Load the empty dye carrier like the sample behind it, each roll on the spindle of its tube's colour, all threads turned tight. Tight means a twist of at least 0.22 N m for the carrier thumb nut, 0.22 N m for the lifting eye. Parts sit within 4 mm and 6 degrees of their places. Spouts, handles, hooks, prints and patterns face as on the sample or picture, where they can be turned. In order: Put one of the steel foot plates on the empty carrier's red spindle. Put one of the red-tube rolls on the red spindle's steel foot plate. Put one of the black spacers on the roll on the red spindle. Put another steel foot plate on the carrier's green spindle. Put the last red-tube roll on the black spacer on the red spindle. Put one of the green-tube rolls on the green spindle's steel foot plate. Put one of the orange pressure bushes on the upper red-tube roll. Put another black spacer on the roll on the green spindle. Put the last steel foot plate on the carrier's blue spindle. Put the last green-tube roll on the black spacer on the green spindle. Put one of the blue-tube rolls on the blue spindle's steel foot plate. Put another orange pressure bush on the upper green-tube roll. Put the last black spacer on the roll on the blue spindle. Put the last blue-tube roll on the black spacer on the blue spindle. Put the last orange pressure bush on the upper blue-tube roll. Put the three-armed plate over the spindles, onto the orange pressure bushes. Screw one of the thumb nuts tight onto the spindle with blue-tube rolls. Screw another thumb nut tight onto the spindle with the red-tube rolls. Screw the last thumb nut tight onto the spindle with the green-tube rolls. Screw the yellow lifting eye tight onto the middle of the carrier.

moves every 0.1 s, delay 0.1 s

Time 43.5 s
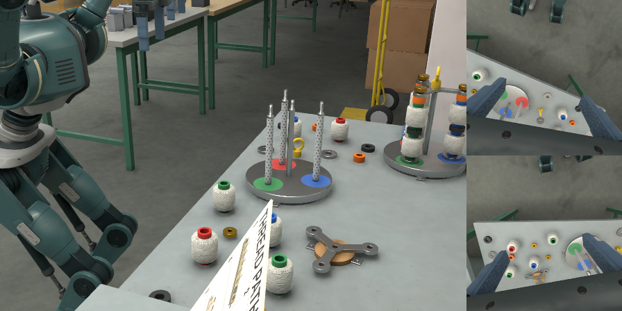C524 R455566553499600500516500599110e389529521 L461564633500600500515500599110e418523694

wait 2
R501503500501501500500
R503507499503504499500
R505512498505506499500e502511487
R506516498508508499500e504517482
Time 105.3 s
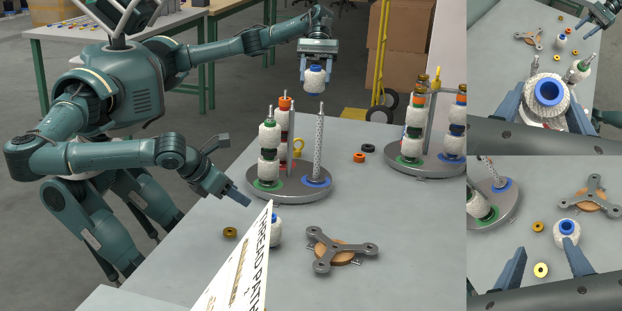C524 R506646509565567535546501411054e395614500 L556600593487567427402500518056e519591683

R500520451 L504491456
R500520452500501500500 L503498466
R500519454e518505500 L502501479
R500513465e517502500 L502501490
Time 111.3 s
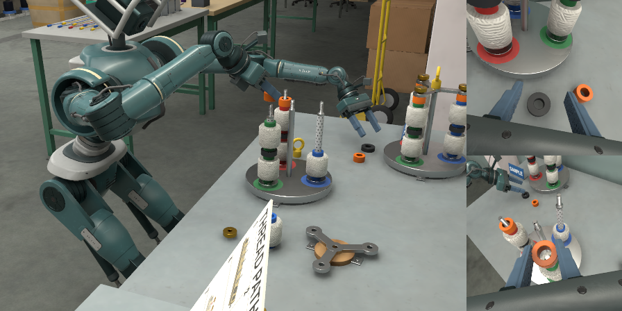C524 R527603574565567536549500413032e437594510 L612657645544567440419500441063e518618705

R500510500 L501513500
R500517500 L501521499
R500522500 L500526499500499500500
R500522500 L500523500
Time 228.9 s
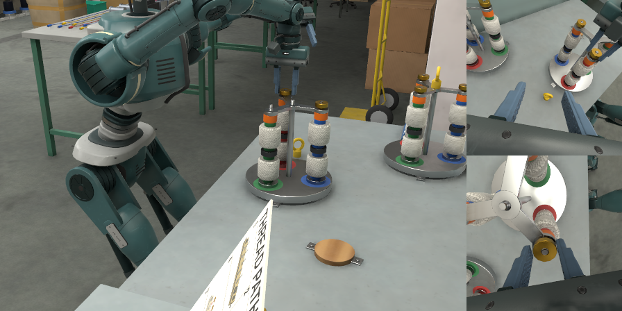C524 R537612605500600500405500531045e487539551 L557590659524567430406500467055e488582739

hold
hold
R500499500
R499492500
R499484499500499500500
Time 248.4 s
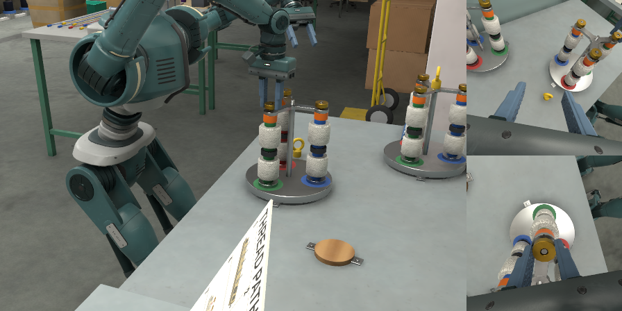C524 R525611573500600500415500553031e467522537 L557590659524567430406500467055e487582739

R500500500500486500512
R501500500500471500500
R500500500500459500500
R500501500500452500500
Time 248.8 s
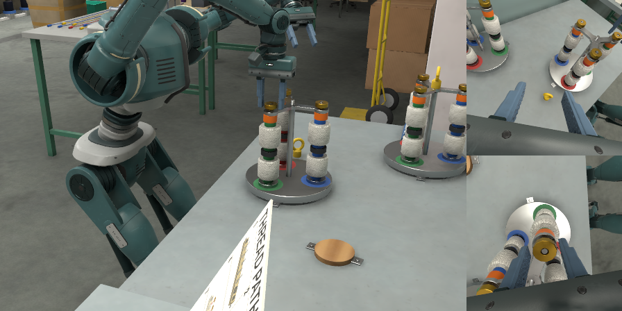C524 R525611573500600500402500518043e469525533 L557590659524567430406500467055e487582739

R500500500500449500500
R500500500500448500500
R500500500500447500500e505514486
R500500500500447500500
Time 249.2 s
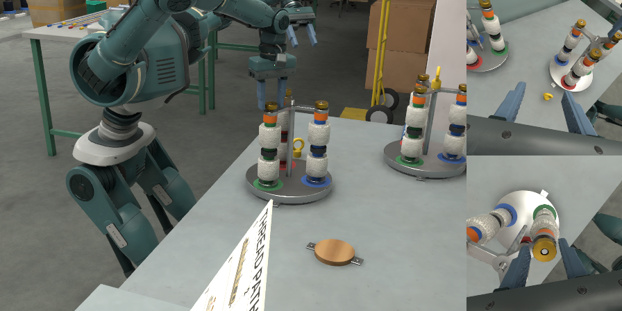C524 R525611573500600500418500443043e471532525 L557590659524567430406500467055e487582739

R500500500500448500500
R500500500500448500500
R500500500500448500500
R500500500500447499500e504512491
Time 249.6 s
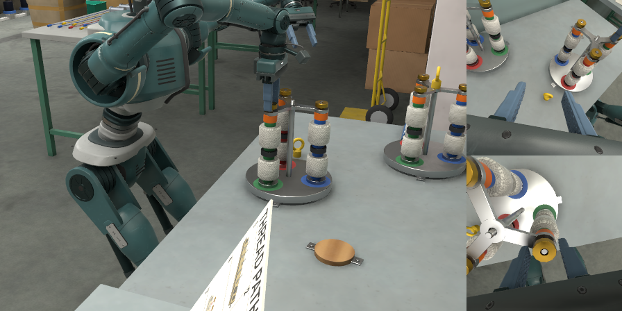C524 R525611573499600500483500401043e474539520 L557590659524567430406500467055e488582739

R500501500500448499500
R500500500500448500500
R500500500500448500500
R500500500500448500500e504511495
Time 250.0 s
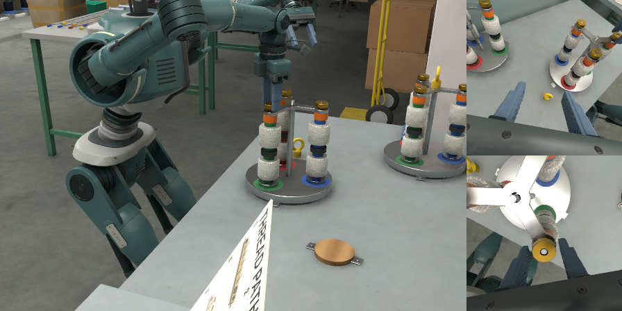C524 R525611573500600501558501418043e476545516 L557590659524567430406500467055e488582739

R500501500500447500500
R500500500500447500500
R500500500500448500500
R500500500500448499500e503510496
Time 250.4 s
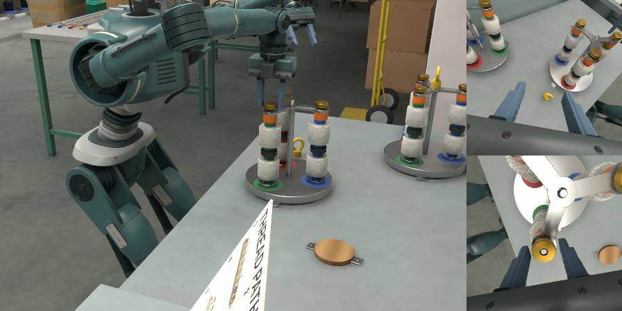C524 R525611573499600500599501483043e478550514 L557590659524567430406500467055e488582739

R500500500500447499500
R500500500500447500500
R500501500500448500500e503509498
R500500500500448500500
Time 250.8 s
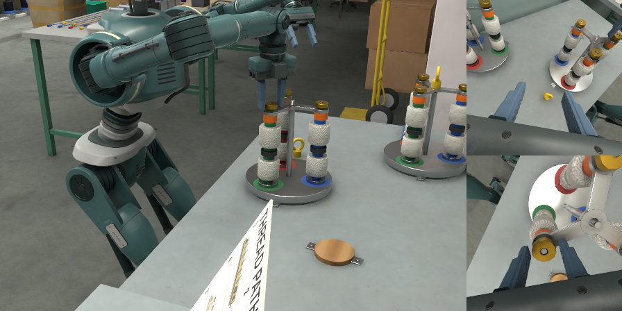C524 R525611573500600501581500559043e479555513 L557590659524567430406500467055e488582739

R499500500499448500500
R500500500500448500500
R500500500500447500500
R500500500500449499500e502506499
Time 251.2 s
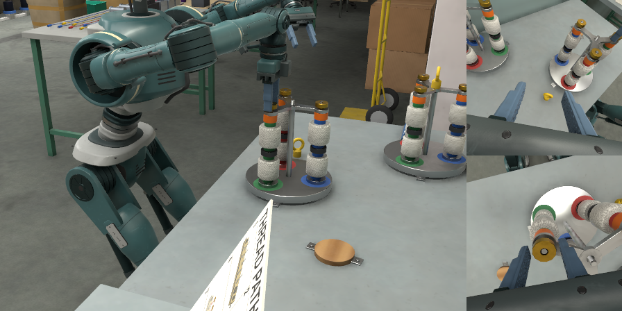C524 R525611573499600501515499599043e481560512 L557590659524567430406500467055e488582739

R500500500500456500500
R500500500500468500460
R500501500500494500460
R500500500500521500460
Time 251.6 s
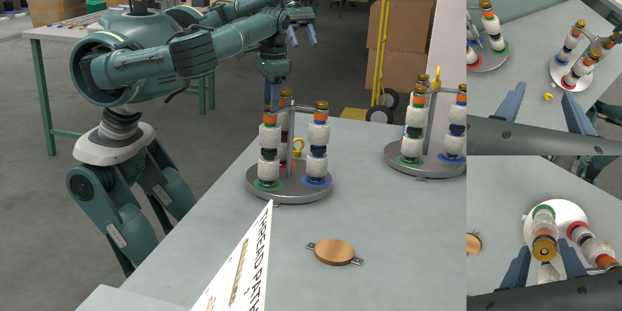C524 R525611573499600501473499596033e481561511 L557590659524567430406500467055e487582739

R500500500500539500467
R500500499500548500500e497489502
R500500499500552500500
R500500499500553500500
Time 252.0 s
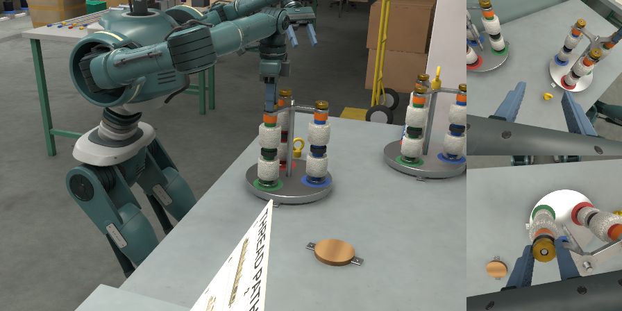C524 R525611573500600501539499592031e480557512 L557590660524567430406500467055e487582739

R500500499500552501500
R500500500500552501500e497488504
R500500500500553500500
R500500499500552500500
